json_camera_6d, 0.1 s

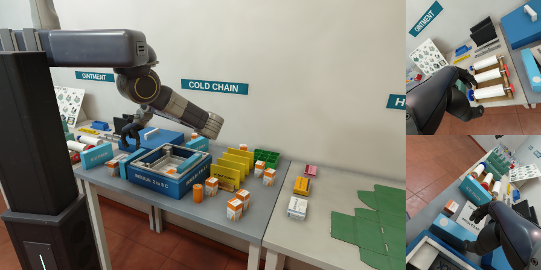R -336 52 1112, 0 93 36, -92 -14 37, 46, tips 15 16 124, 23 77 126, 7 77 125, -10 40 66, -21 39 59. L -740 -71 1117, 1 93 36, -13 36 -92, 48, tips 15 -15 124, 23 -78 125, 6 -78 125, -10 -40 66, -21 -39 60. Base. Camera 589, 0 -93 -36
{"right": {"position": [-0.336, 0.052, 1.112], "rotation": [-0.398, 0.335, -0.854, -0.918, -0.144, 0.371], "gripper": 0.046, "thumb": [0.015, 0.016, 0.124], "index": [0.023, 0.077, 0.126], "middle": [0.007, 0.077, 0.125], "ring": [-0.010, 0.040, 0.066], "little": [-0.021, 0.039, 0.059]}, "left": {"position": [-0.740, -0.071, 1.117], "rotation": [0.991, 0.041, -0.126, -0.133, 0.361, -0.923], "gripper": 0.048, "thumb": [0.015, -0.015, 0.124], "index": [0.023, -0.078, 0.125], "middle": [0.006, -0.078, 0.125], "ring": [-0.010, -0.040, 0.066], "little": [-0.021, -0.039, 0.060]}, "base": [0.000, 0.000, 0.000]}

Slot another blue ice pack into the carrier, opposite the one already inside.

{"right": {"position": [-0.334, 0.076, 1.123], "rotation": [-0.405, 0.334, -0.851, -0.914, -0.146, 0.378], "gripper": 0.044, "thumb": [0.015, 0.018, 0.124], "index": [0.023, 0.075, 0.126], "middle": [0.007, 0.076, 0.125], "ring": [-0.010, 0.040, 0.066], "little": [-0.021, 0.039, 0.059]}, "left": {"position": [-0.740, -0.071, 1.117], "rotation": [0.991, 0.041, -0.126, -0.132, 0.362, -0.923], "gripper": 0.048, "thumb": [0.015, -0.014, 0.124], "index": [0.023, -0.079, 0.125], "middle": [0.007, -0.078, 0.125], "ring": [-0.010, -0.040, 0.067], "little": [-0.021, -0.039, 0.059]}, "base": [0.000, 0.000, 0.000]}
